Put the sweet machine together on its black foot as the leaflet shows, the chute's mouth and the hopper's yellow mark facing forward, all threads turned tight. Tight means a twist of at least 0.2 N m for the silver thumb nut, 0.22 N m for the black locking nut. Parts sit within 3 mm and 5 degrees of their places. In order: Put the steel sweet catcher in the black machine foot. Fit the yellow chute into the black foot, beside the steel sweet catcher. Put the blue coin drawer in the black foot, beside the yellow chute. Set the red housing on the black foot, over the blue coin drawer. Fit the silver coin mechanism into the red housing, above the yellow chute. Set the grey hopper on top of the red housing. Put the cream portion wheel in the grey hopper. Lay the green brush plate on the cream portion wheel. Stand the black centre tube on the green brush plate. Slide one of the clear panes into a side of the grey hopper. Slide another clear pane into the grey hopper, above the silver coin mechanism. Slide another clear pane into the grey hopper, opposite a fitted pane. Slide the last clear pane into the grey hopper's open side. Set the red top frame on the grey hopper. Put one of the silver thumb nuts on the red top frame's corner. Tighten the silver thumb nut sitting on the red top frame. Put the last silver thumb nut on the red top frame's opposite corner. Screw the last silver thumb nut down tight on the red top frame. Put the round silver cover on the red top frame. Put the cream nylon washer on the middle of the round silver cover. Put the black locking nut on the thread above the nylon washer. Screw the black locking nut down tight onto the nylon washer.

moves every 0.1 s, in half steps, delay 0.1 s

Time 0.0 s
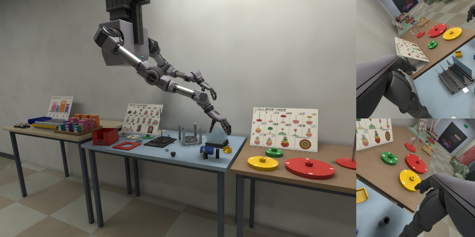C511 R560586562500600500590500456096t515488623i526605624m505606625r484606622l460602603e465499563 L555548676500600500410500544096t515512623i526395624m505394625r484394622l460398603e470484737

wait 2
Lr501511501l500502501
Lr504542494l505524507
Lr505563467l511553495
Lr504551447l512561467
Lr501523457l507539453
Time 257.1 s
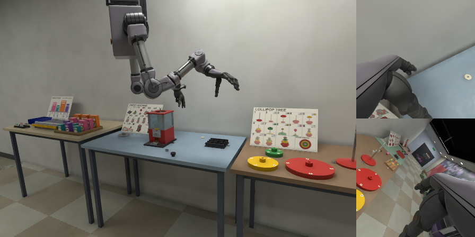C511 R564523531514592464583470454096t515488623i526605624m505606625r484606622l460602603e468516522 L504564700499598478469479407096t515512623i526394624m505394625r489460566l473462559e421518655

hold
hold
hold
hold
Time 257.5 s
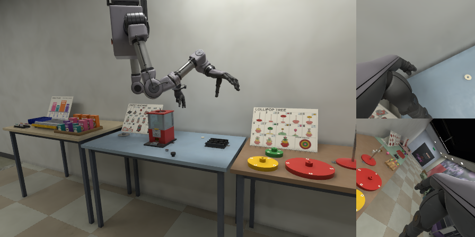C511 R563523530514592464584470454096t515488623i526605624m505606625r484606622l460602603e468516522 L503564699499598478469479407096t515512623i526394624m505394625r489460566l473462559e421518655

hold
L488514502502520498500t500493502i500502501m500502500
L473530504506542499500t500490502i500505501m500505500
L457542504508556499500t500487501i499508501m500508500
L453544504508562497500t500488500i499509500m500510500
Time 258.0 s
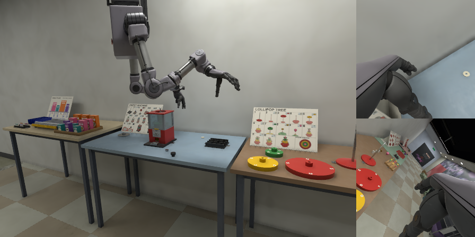C511 R563523530514592464584470454096t515488623i526605624m505606625r484606622l460602603e468516522 L500568700495598482451482415092t515505625i526398625m505397625r489460566l473462559e412517658

L451546506509562495500t500490500i499510500m500511500
L451546506507562495500t500491500i499510500m500511500
L451546504507562493500t500490500i499510500m500511500
L451544504507562493500t500489500i499510500m500511500
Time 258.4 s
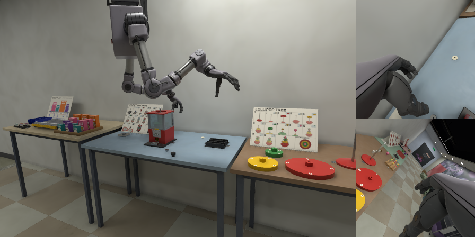C511 R564523530514592464584470454096t515488623i526605624m505606625r484606622l460602603e468516522 L489579701492599492415489449063t515490625i524413626m505412625r489460566l473462559e397513664

L449546505505564491500t500490500i499511500m500511500
L449546505503564490500t500498500i499510500m500511500
L449544507503560490500t500498500i500505500m500505500
L451546506501560490500t500502500i500501500m500501500
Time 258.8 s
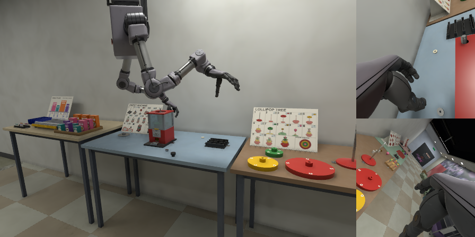C511 R563523530514592464584470454096t515488623i526605624m505606625r484606622l460602603e468516522 L479587702495600498401495487044t515483625i523424626m505424625r489460566l473462559e388506674

L459558505501550492500t501492499i500504499m500503499r500500499l500500499
L473568504501534496500t500499500i500502500m500502500r500500501l500500501
L488574500500518498500t500499500m500501500r500500501
L496574501t500501500r500500501l500500501
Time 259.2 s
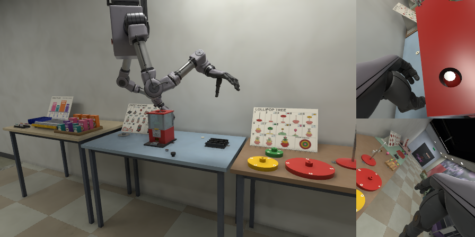C511 R563523530514592464583469454096t515488623i526605624m505606625r484606622l460602603e468516522 L472601703500600500402500518038t515480624i523427625m505427625r489460566l473462559e392506678

L498568500
L500556500
L500532502
L500512500
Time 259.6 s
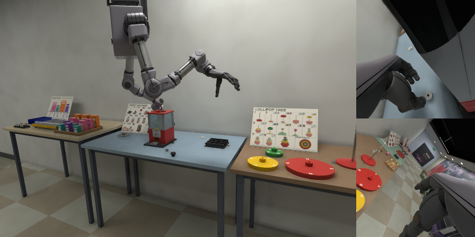C511 R564523530514592464583469454096t515488623i526605624m505606625r484606622l460602603e468516522 L472614703500600500402500520039t515480624i523426626m505426625r489460567l473462560e401510676

hold
hold
hold
hold
L500516500
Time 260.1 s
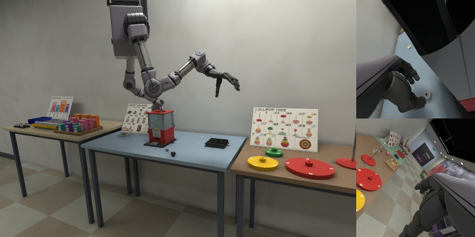C511 R563523530514592464584470454096t515488623i526605624m505606625r484606622l460602603e468516522 L472614703500600500402500520039t515480624i523426626m505426625r489460567l473462560e401510675

L500534500
L502546500
L500546500
L500544500
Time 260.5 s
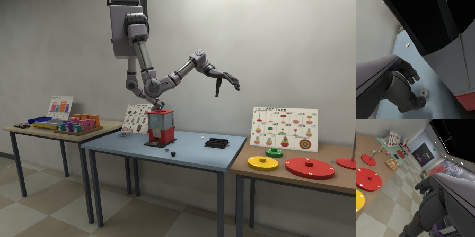C511 R563523530514592464583469454096t515488623i526605624m505606625r484606622l460602603e468516522 L472622703500600500402500520039t515480624i523426626m505426625r489460567l473462560e411512675

L500536502
L500520502
hold
hold
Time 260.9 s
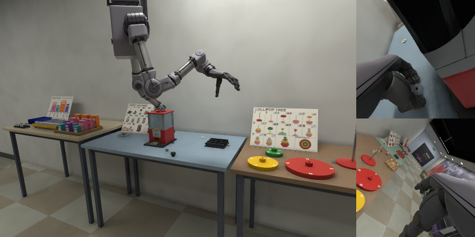C511 R564523530514592464584469454096t515488623i526605624m505606625r484606622l460602603e468516522 L472628703500600500402500520039t515480624i523426626m505426625r489460567l473462560e418513677

hold
hold
Lt500497500i500504500m500503500
Lt500495500i499506500m500505500
hold
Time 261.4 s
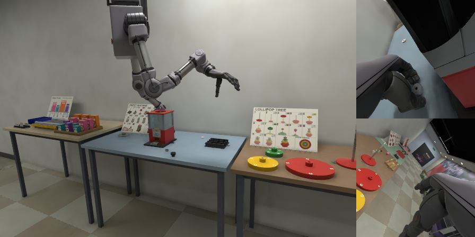C511 R563523530514592464584470454096t515488623i526605624m505606625r484606622l460602603e468516522 L472628703500600500402500520034t515478624i523430626m505428625r489460567l473462560e418513677

Lt500496500i499506500m500505500
Lt500496500i499506500m500505500
Li499506500m500505500
Lt500496500i499506500m500505500
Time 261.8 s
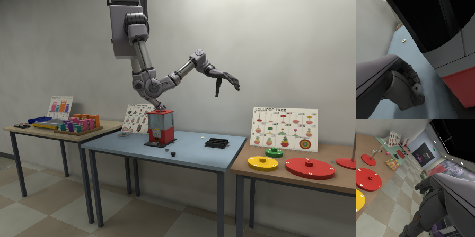C511 R564523530514592464584470454096t515488623i526605624m505606625r484606622l460602603e468516522 L472628703500600500402500520023t515473624i522436626m505434625r489460567l473462560e418513677

Lt500496500i499506500m500505500
Lt500499500i500502499m500505500
Li500503499m500501500
Lt500492498i500505498m500502498r500500498l500500499
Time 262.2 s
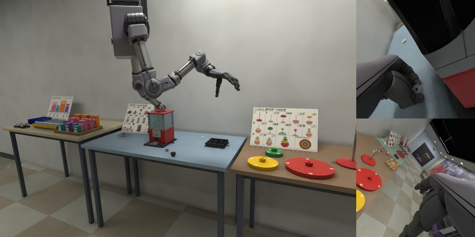C511 R564523530514592464584470454096t515488623i526605624m505606625r484606622l460602603e468516522 L472628703500600500402500520019t515473625i522440626m505438626r489460567l473462560e418513677

Lt501485496i499508498m500504498r500500497l500500497
Lt501481494i499510497m500507497r500500497
Lr500500497
L502484500t502483495i499510497m500508497r500500497l500500498
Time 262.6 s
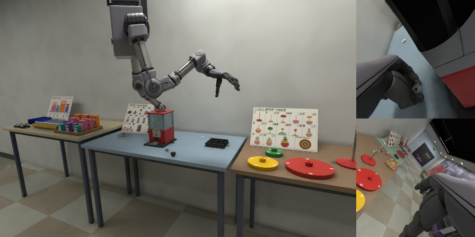C511 R563523530514592464584470454096t515488623i526605624m505606625r484606622l460602603e468516522 L472628703500600500402500520016t515470624i522440626m505438625r489460563l473462557e418513677

L500454500r500500497l500500498
L496428499r500500497l500500498
L498414500r500499497l500500498
L502408500
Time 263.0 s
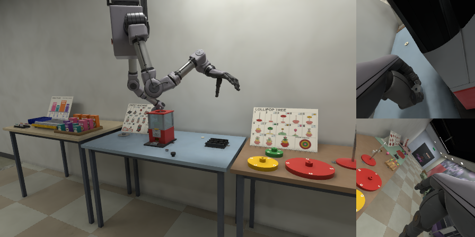C511 R563523530514592464584470454096t515488623i526605624m505606625r484606622l460602603e468516522 L472615703499600500402499520016t515470624i522441626m505438625r489460559l473462555e401510676

L502408500r500499497l500499498
L504412501500492500500
L510418503498478500500
L519434507498462498500r500499499l500499498
